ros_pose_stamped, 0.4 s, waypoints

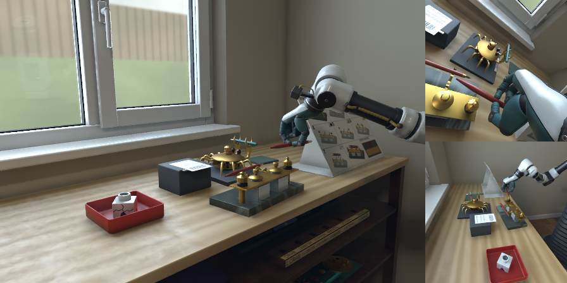R 501 -472 122, 5 -3 -100, 78 -62 6, 0, tips 17 35 106, 19 56 108, 7 45 64, -10 41 58, -22 41 52. Base. Camera 383 517 317, 34 -92 -18, -94 -34 -2
pose: {position: {x: 0.5007, y: -0.4720, z: 0.1221}, orientation: {x: 0.901, y: 0.433, z: 0.016, w: 0.025}}
gripper: {position: 0.0001}
thumb: {thumb_x: 0.0174, thumb_y: 0.0351, thumb_z: 0.1062}
index: {index_x: 0.0189, index_y: 0.0557, index_z: 0.1079}
middle: {middle_x: 0.0065, middle_y: 0.0447, middle_z: 0.0639}
ring: {ring_x: -0.0098, ring_y: 0.0415, ring_z: 0.0578}
little: {little_x: -0.0219, little_y: 0.0414, little_z: 0.0518}
base: {forward: 0.0000, left: 0.0000, turn_left: 0.000}

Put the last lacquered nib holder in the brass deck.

pose: {position: {x: 0.5651, y: -0.3954, z: 0.1071}, orientation: {x: 0.854, y: 0.519, z: 0.025, w: 0.037}}
gripper: {position: 0.0005}
thumb: {thumb_x: 0.0185, thumb_y: 0.0389, thumb_z: 0.1050}
index: {index_x: 0.0196, index_y: 0.0518, index_z: 0.1058}
middle: {middle_x: 0.0065, middle_y: 0.0448, middle_z: 0.0639}
ring: {ring_x: -0.0099, ring_y: 0.0416, ring_z: 0.0578}
little: {little_x: -0.0214, little_y: 0.0410, little_z: 0.0520}
base: {forward: 0.0000, left: -0.0001, turn_left: 0.000}
